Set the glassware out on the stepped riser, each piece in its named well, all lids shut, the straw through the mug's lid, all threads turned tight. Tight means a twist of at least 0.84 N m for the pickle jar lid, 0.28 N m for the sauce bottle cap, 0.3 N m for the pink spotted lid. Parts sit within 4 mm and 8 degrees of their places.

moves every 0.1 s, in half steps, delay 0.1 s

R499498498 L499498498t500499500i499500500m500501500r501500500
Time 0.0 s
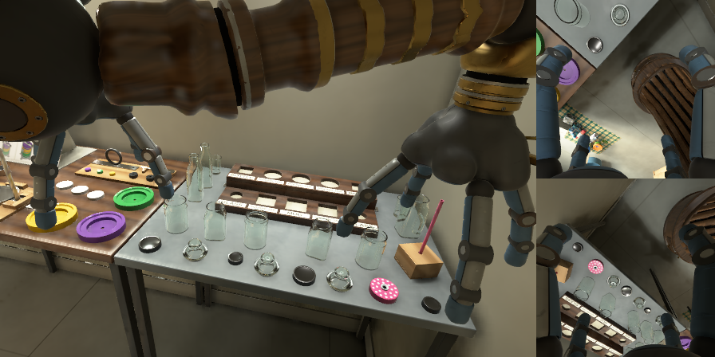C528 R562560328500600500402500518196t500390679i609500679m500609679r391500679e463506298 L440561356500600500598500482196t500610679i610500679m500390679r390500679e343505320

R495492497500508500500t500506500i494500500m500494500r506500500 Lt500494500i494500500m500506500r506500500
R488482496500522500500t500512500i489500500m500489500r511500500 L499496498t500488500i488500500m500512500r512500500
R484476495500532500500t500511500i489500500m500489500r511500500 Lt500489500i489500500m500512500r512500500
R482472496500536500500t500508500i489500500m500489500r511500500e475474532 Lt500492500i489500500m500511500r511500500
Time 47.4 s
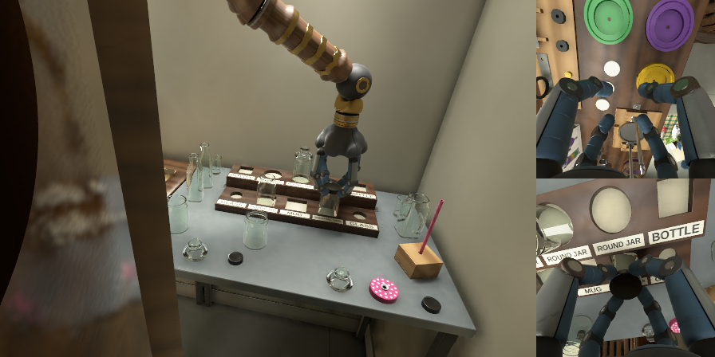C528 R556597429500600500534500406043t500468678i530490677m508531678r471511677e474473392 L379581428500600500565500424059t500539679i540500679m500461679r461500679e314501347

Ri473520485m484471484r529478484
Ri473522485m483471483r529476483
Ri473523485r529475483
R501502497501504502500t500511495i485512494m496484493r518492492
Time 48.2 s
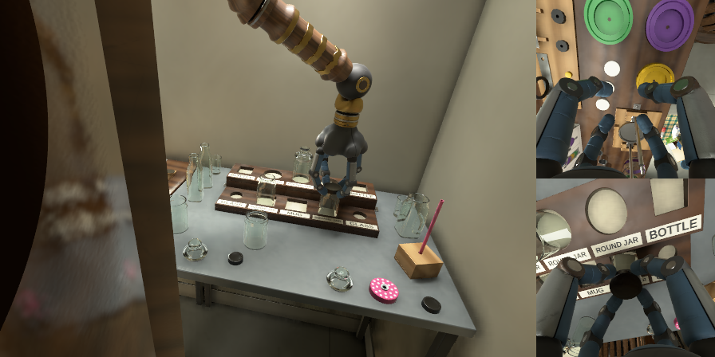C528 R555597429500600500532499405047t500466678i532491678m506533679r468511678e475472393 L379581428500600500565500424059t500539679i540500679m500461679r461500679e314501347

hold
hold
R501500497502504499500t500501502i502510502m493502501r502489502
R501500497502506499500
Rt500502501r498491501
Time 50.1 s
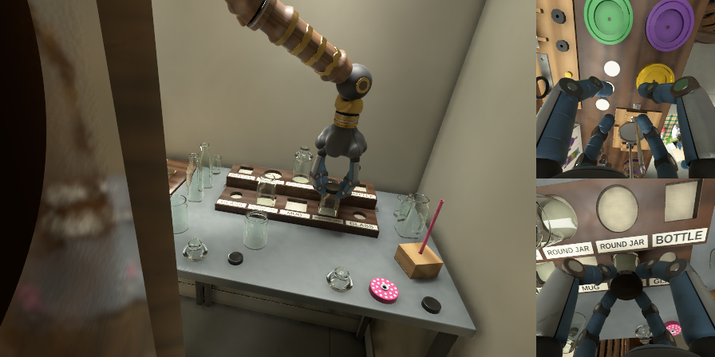C528 R555597429500600500546500411048t500468678i534500679m500535678r467499679e474473392 L379581428500600500565500424059t500539679i540500679m500461679r461500679e314501346

R501496497t500498500i502500500m500502500r498500500
R501492497t500494500i505500500m500506500r493500500
R498476494500496500500t500488500i511500500m500511500r488500500
R492458490500490500500i509500500m500509500
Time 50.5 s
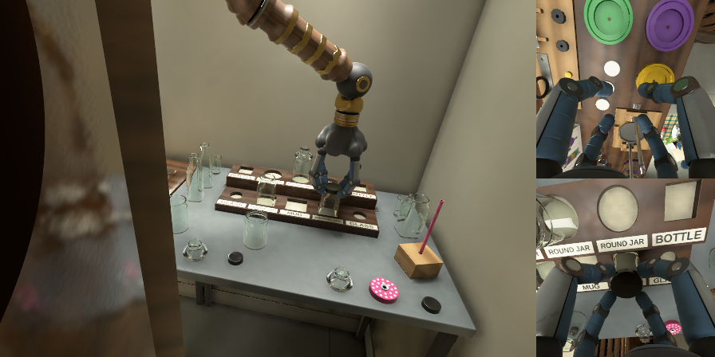C528 R555596429500600500546500411054t500464678i537500679m500538678r464499679e474473392 L379581428500600500565500424059t500539679i540500679m500461679r461500679e314501346

R477452482500480500500
R461458473500468500500e454478482
R445472462500454500500t500499500i501500500e439486470
R431488451498442501500e428502455
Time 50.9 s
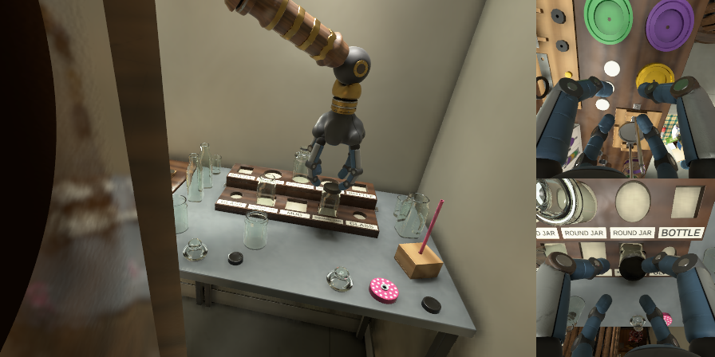C528 R550587426500600501559500419073t500454678i546500679m500547679r454499679e466468389 L379581428500600500565500424059t500539679i540500679m500461679r461500679e314500346

R416504439498428501500e418520437
R406514434500420500500e411524422
R401522432500416500500
R401524430498414501500
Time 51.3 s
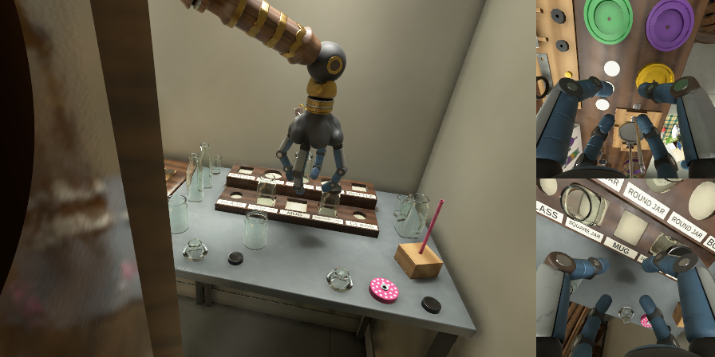C528 R532587414500600501592500460074t500454678i547500679m500547679r454499679e447470376 L379581428500600500566500424059t500539679i540500679m500461679r461500679e314500347

R403524431498416501500
R409522436499422503500
R428518448499436503500
R449514462500456500500
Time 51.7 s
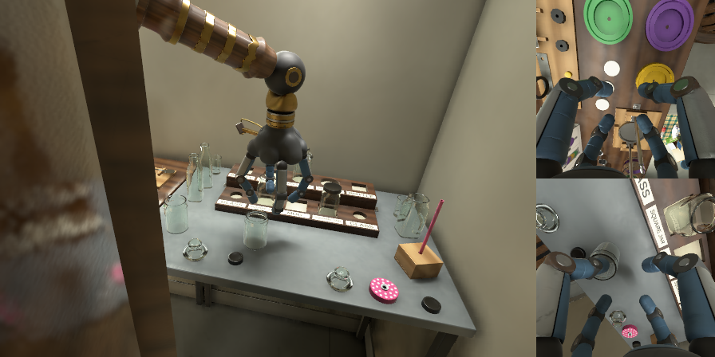C528 R511592400500600500598500522074t500454678i547500679m500547679r454499679e429478351 L379581428500600500565500424059t500539679i540500679m500461679r461500679e314500347

R475508481500478500500
R494502494499494503500
R504500499499500503500
hold
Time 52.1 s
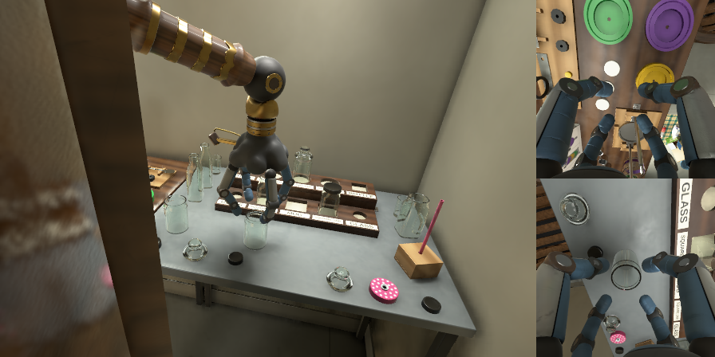C528 R503594395500600500591500542074t500453678i547500679m500547679r454499679e425481341 L379581428500600500565500424059t500539679i540500679m500461679r461500679e314501347

R502498499
hold
hold
R501496497
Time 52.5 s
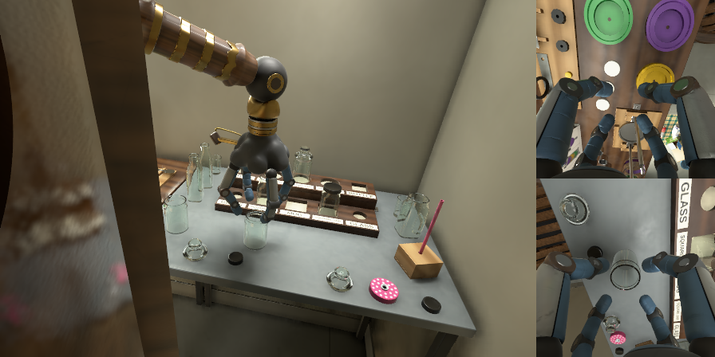C528 R504594395500600500591500542074t500453678i547500679m500547679r454499679e425481342 L379581428500600500565500424059t500539679i540500679m500461679r461500679e314501347

hold
hold
R502500499
hold
R501506497t500504501i495500500m500496501r506501500
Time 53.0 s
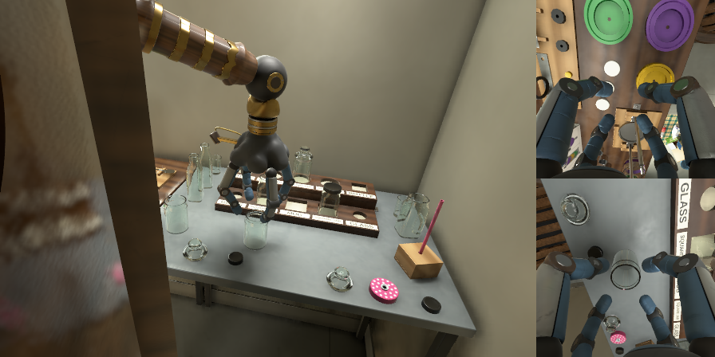C528 R504594395500600500591500542074t500453678i547500679m500547679r454499679e425481342 L379581428500600500565500424059t500539679i540500679m500461679r461500679e314501347

R503518497e506506504
R505528496t500505500i495500500m500495500r506500500e508512506
R505530496t500506500i495500500m500494500r506500500
R503524495t500506500i495500500m500494500r506500500
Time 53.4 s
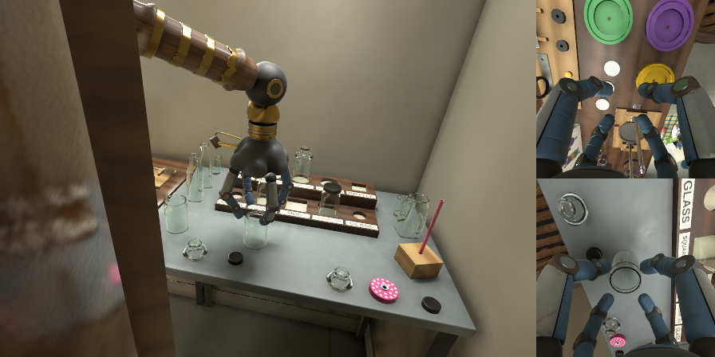C528 R504597395500600500591500542066t500458679i542500679m500543679r459500679e426482342 L379581428500600500565500424059t500539679i540500679m500461679r461500679e314500347

R501514497t500505500i495500500m500494500r506500500
R501508497t500506500i495500500m500494500r506500500
Rt500506500i495500500m500494500r506500500
R502500499t500503500i498500500m500494500r501500500
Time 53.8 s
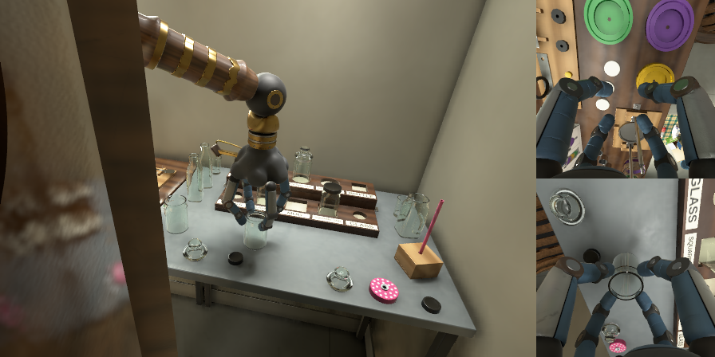C528 R504601395500600500591500542052t500465679i537500679m500536679r465500679e427485342 L379581428500600500565500424059t500539679i540500679m500461679r461500679e314500347

Rt500504498i493500497m500493497r507500497
Rt500509495i486500494m500486493r514500493
Rt500513493i481500491m500481490r520500490
R501490497t500512494i482500492r519500491
R504474499r518500492
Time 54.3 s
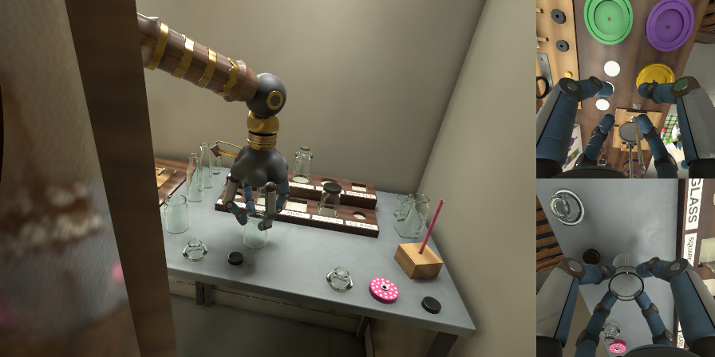C528 R504601395500600500591500542048t500467679i535500679m500534679r468500679e427485342 L379581428500600500565500424059t500539679i540500679m500461679r461500679e314500347

R511456507m500483492
R522442520
R541438539
R558442559
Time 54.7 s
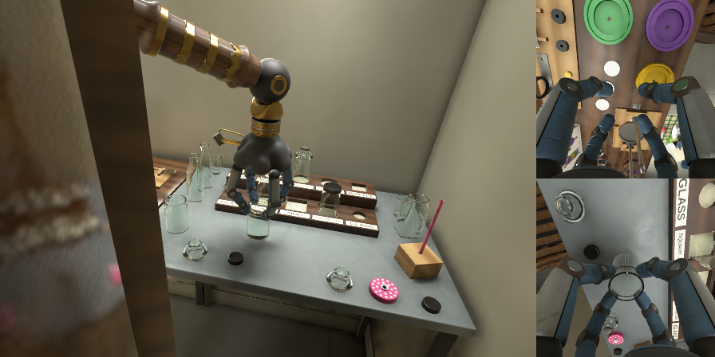C528 R506593397500600500591500542047t500467678i535500678m500534679r468500679e427481344 L379581428500600500565500424059t500539679i540500679m500461679r461500679e314500347

R570448571e548488581
R575454578e556488585
R577458580e563492580
R577458578e565492575
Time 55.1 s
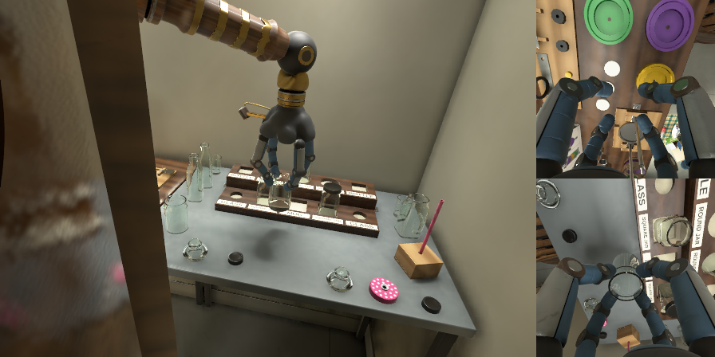C528 R520582412500600499591500542047t500467678i535500678m500534679r468500679e436478361 L379581428500600500565500424059t500539679i540500679m500461679r461500679e314501347

R577460578e568490572
R577462578e572488571
R574466576e577492565
R571474573e574490557
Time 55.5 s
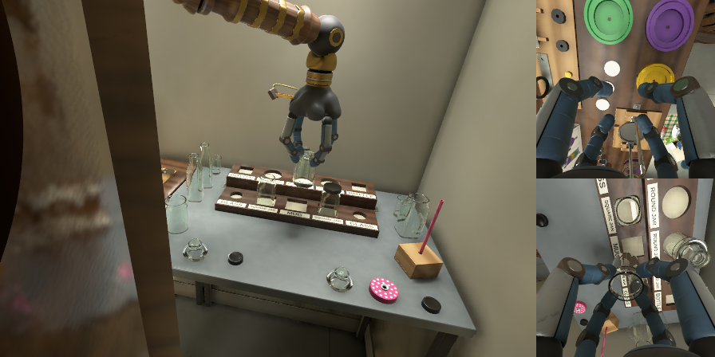C528 R537573430500600499591501542047t500467678i535500678m500534679r468500679e452476377 L379581428500600500565500424059t500539679i540500679m500461679r461500679e314501347

R567484566
R562494559
R553508552
R544520544
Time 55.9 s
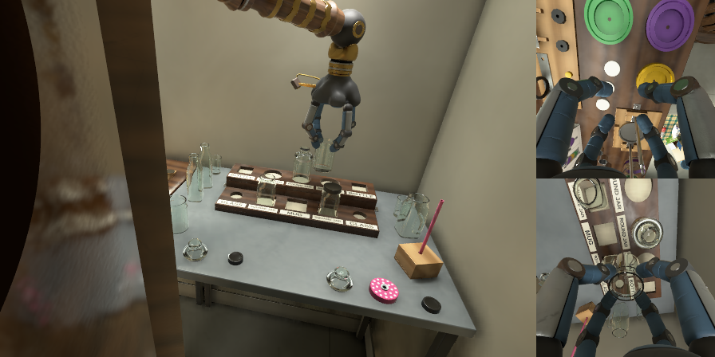C528 R551570445500600499591501542047t500467678i535500678m500534679r468500679e468475388 L379581428500600500565500424059t500539679i540500679m500461679r461500679e314501346

R535530535
R525542525e546518512
R518548515e535522505
R508550506e525526500
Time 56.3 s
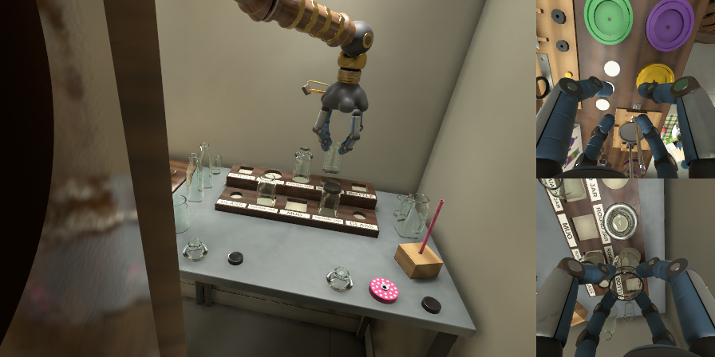C528 R559577454500600499591501542047t500467678i535500678m500534679r468500679e480478393 L379581428500600500565500424059t500539679i540500679m500461679r461500679e314500346

R503538501e516520499
hold
R501500497
hold
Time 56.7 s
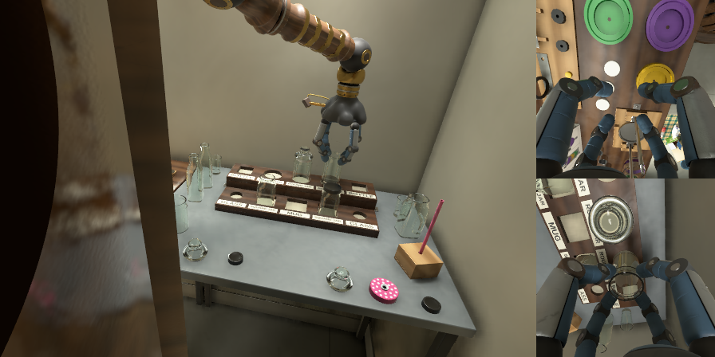C528 R560584455500600499591500542047t500467678i535500678m500534679r468500679e483482393 L379581428500600500565500424059t500539679i540500679m500461679r461500679e314501346

hold
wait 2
R503500497
hold
hold
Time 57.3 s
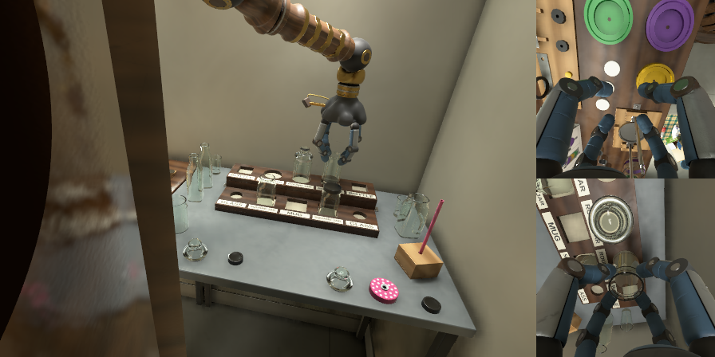C528 R560585455500600500591500542047t500467678i535500678m500534679r468500679e483482393 L379581428500600500565500424059t500539679i540500679m500461679r461500679e314501346

hold
R501508496i483499492
R502520493
R503524495
R501520497
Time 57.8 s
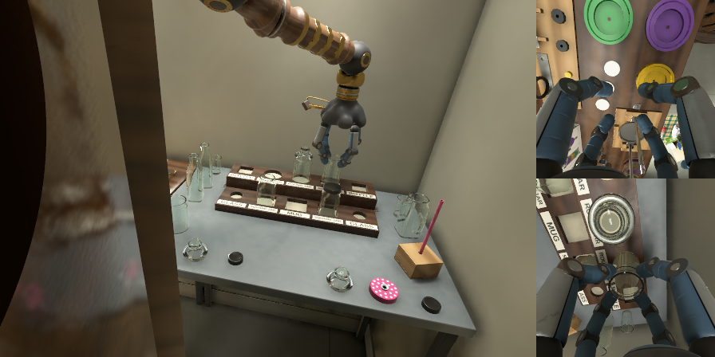C528 R560587455500600500591500542047t500467678i534500678m500534679r468500679e484483392 L379581428500600500565500424059t500539679i540500679m500461679r461500679e314501346

hold
hold
Rt500509497i487499495m500487495r513500495
Rt500503499i495500499m500495499r505500499
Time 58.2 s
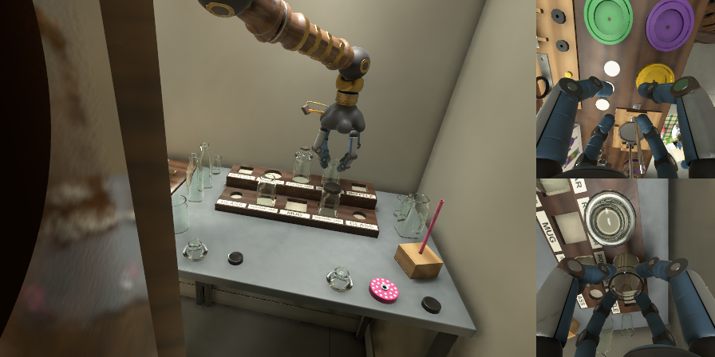C528 R560589455500600500591500542048t500466679i535500678m500534679r467500679e484485392 L379581428500600500565500424059t500539679i540500679m500461679r461500679e314501346

Rt500499500i501500500m500501500r499500500
R501498497t500499500
Rt500498499i501500499m500502499r498500499
R503494497t500498499i502500499m500502499r498500499
R507476496t500496500i504500500m500504500r496500500
R513458494500498500500t500497500i504500500
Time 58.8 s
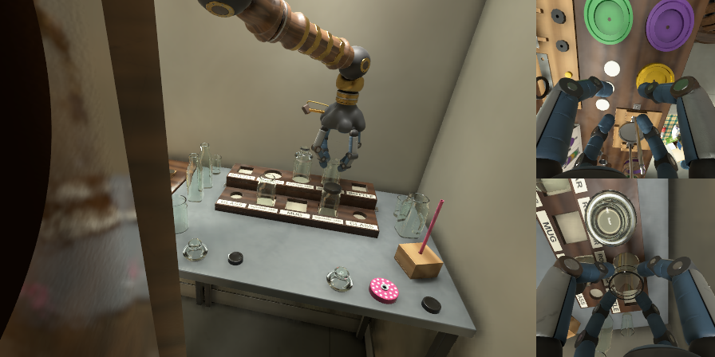C528 R561589455500600500591500542054t500463678i538500678m500537678r465500678e484485392 L379581428500600500565500424059t500539679i540500679m500461679r461500679e314501346

R530456488500496500500m500502500e510480511
R549466482500496500500t500499500i500500501m500501500r497500500e526484514
R568484475500494500500i499500500e543498515
R581502471500492500500i499500500e558510514
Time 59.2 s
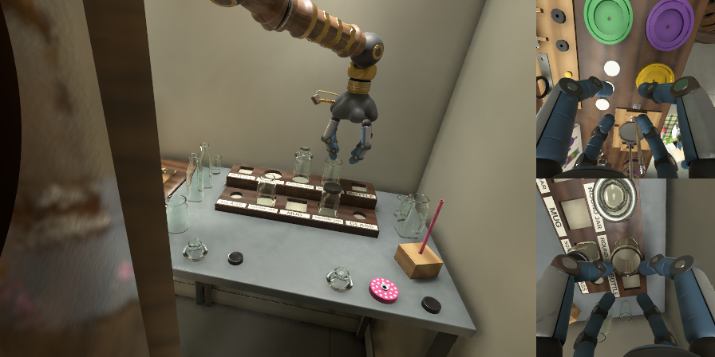C528 R568580452500600500590500544059t500461678i541500679m500539679r461500679e485481394 L379581428500600500565500424059t500539679i540500679m500461679r461500679e314500346

R596520466500492500500m500501500e571518512
R603530461500490500500
R607538460500490500500
R607540460502490499500e593528500
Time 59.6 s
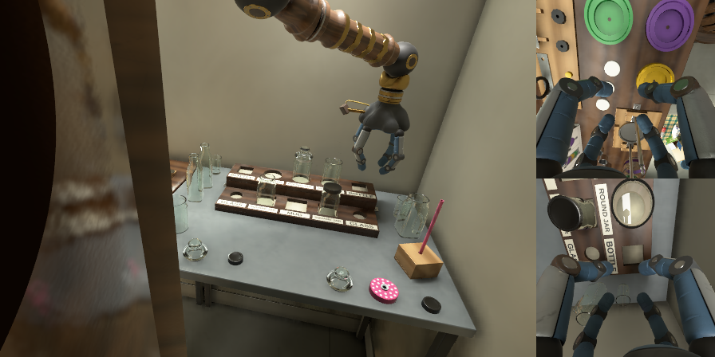C528 R589585445500600499586501550060t500461678i540500679m500540679r460500679e499484396 L379581428500600500565500424059t500539679i540500679m500461679r461500679e314501346

R601544462502490499500e594526496
R588548466502492499500e587528490
R559548476502494499500e565528487
R532542487e542524488
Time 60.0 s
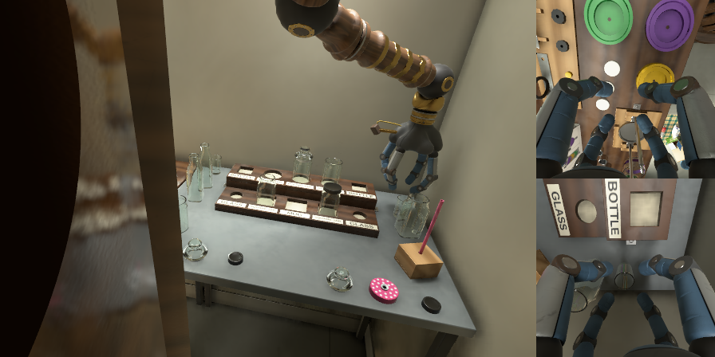C528 R609596438500600500583501556060t500461678i540500679m500540679r460500679e519490395 L379581428500600500565500424059t500539679i540500679m500461679r461500679e314500346

R511526494e521514493
hold
hold
hold
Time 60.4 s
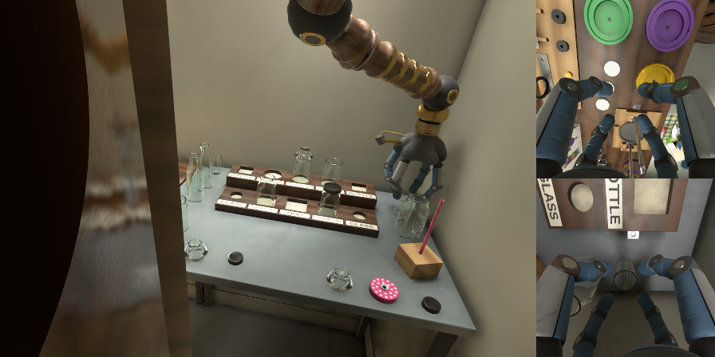C528 R612601437500600500582500557060t500461678i540500679m500540679r460500679e524493394 L379581428500600500566500424059t500539679i540500679m500461679r461500679e314501346

hold
hold
R505512496t500504500i496500500m500495500r505500500
R509526495
R509532495i496500500
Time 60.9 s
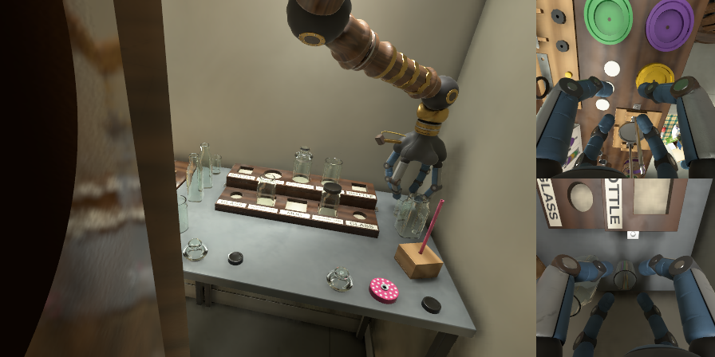C528 R612601437500600500582500557059t500461678i539500679m500539679r461500679e525493393 L379581428500600500565500424059t500539679i540500679m500461679r461500679e314501346

R505528496t500504500i496500500m500495500r505500500
R501520497i496500500m500495500r505500500
R501512497t500504500i496500500m500495500r505500500
Rt500504500i496500500m500495500r505500500
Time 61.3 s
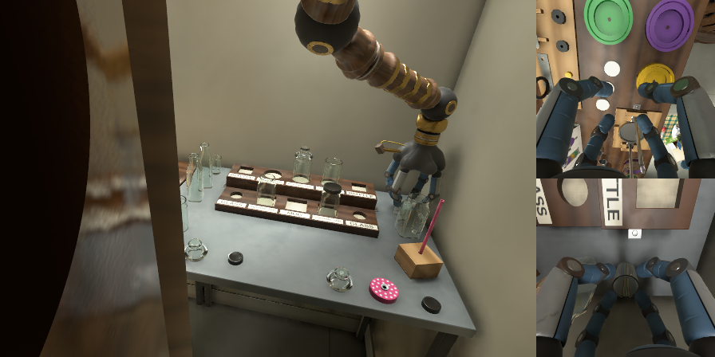C528 R613608436500600500582500557047t500467678i534500679m500533679r467500679e528497391 L379581428500600500565500424059t500539679i540500679m500461679r461500679e314501346

R499500498i496500500m500495500r505500500
Rt500504500i496500500m500495500r505500500
Rt500504500i495500500m500495500r505500500
Rt500499500i498500500m499500499r500500499
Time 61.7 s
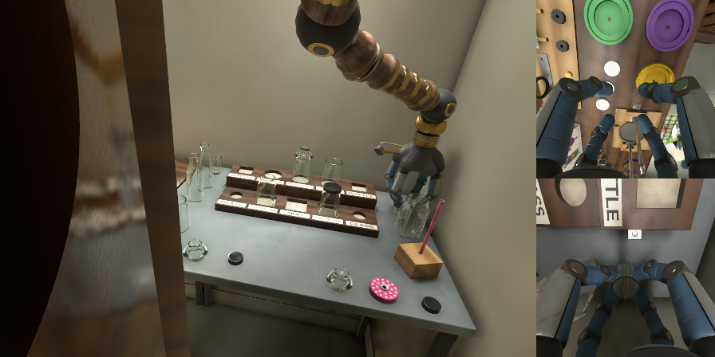C528 R613608436500600500582500557038t500471679i530500679m501528679r472500679e528497391 L379581428500600500565500424059t500539679i540500679m500461679r461500679e314501346

R501496497t500503499i495500498m499494497r506500497
R499480498t500507496i490500494m499488494r512500494
R497460497t500510495i486500493m500484493r516500493
R488436496e470472517
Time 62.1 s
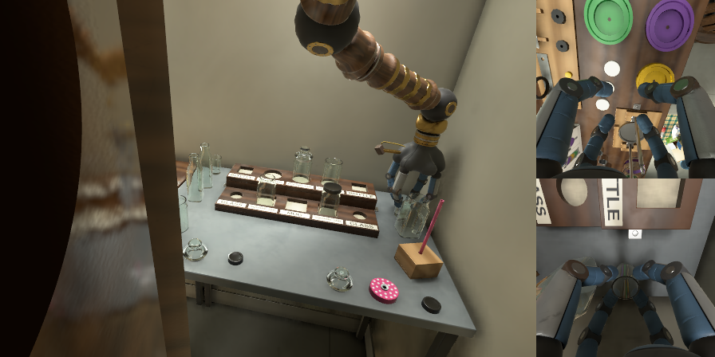C528 R613607436500600500582500557036t500471679i528500679m500527679r473500679e527496392 L379581428500600500565500424059t500539679i540500679m500461679r461500679e314501346

R478422491m500486493e456464521
R459428486e440470516
R442444479e429480507
R426462474e415488499
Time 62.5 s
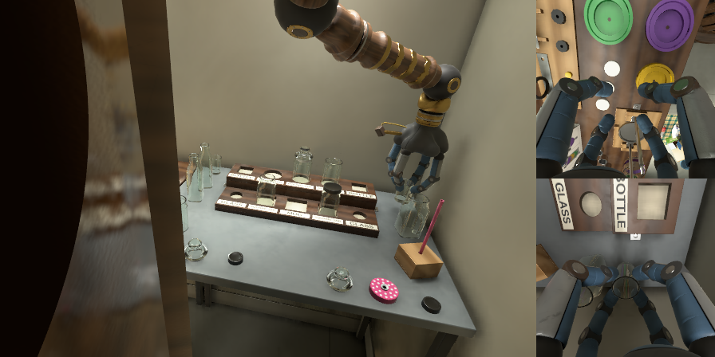C528 R608592435500600501582499557035t500472678i528499678m501526678r474500679e516490395 L379581428500600500565500424059t500539679i540500679m500461679r461500679e314501346

R415476472e411494492
R412496470e415502484
R416512471e423508479
R432534474e446516478
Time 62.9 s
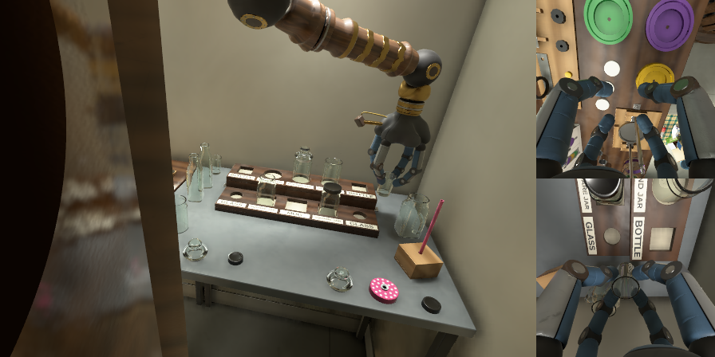C528 R590587429500600501582499557035t500472678i528499678m501526678r474500679e496488393 L379581428500600500565500424059t500539679i540500679m500461679r461500679e314500346

R451548481e468522479
R473554488e490524484
R487550494e505524490
R497530497e509514495
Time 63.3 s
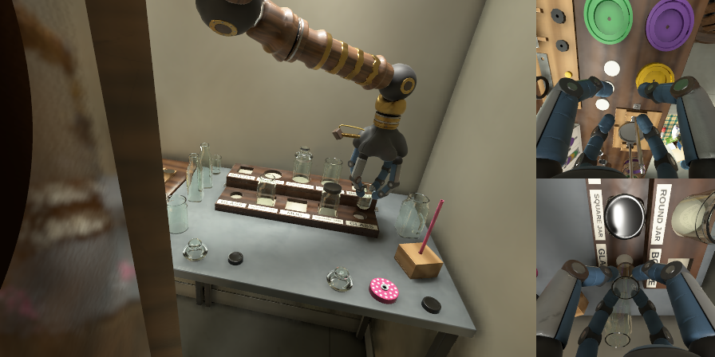C528 R579596425500600500582500557035t500472678i528499678m501526678r474500679e487492389 L379581428500600500565500424059t500539679i540500679m500461679r461500679e314500346

hold
hold
hold
R501510497
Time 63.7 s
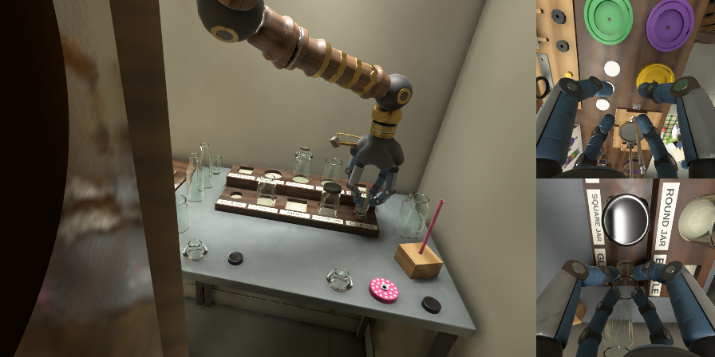C528 R578600425500600500582500557035t500472678i528499678m501526678r474500679e488494388 L379581428500600500565500424059t500539679i540500679m500461679r461500679e314500346

R504522499
R506524498
R504520499
hold
